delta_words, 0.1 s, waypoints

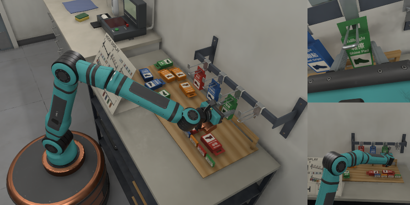R 363 827 849, 87 12 48, 48 0 -88, 56. Base. Camera 1031, 2 69 73, 100 -3 0

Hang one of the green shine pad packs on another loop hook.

R right 1 down 2 tipaway 0 open 13 B501499500
